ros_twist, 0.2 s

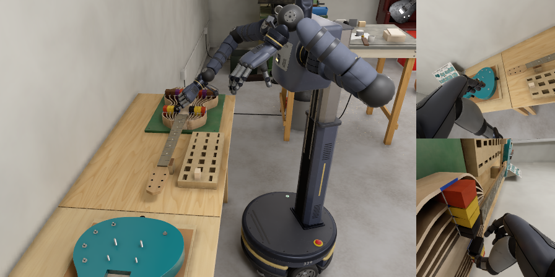R 535 -314 89, 73 -28 -63, 35 94 -1, 26, tips 15 18 124, 15 75 125, 7 43 69, -10 41 60, -22 40 54. L 398 382 462, 0 0 -100, -100 0 0, 96, tips 15 12 123, 21 -106 124, 4 -106 125, -13 -107 122, -28 -104 102. Base. Camera 739 1315 877, -18 -84 -52, -97 23 -3

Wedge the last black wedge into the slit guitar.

right_twist: {linear: {x: 0.001, y: -0.002, z: 0.027}, angular: {x: 0.20, y: 0.51, z: 0.01}}
right_gripper: {position: 0.027}
right_thumb: {thumb_x: 0.000, thumb_y: 0.000, thumb_z: 0.000}
right_index: {index_x: 0.000, index_y: 0.006, index_z: 0.000}
right_middle: {middle_x: 0.000, middle_y: 0.003, middle_z: 0.006}
right_ring: {ring_x: 0.000, ring_y: 0.007, ring_z: 0.002}
right_little: {little_x: -0.005, little_y: 0.007, little_z: 0.001}
left_twist: {linear: {x: 0.000, y: 0.000, z: 0.000}, angular: {x: 0.00, y: 0.00, z: 0.00}}
left_gripper: {position: 0.096}
left_thumb: {thumb_x: 0.000, thumb_y: 0.000, thumb_z: 0.000}
left_index: {index_x: 0.000, index_y: 0.000, index_z: 0.000}
left_middle: {middle_x: 0.000, middle_y: 0.000, middle_z: 0.000}
left_ring: {ring_x: 0.000, ring_y: 0.000, ring_z: 0.000}
left_little: {little_x: 0.000, little_y: 0.000, little_z: 0.000}
cmd_vel: {linear: {x: 0.000, y: 0.000}, angular: {z: 0.00}}
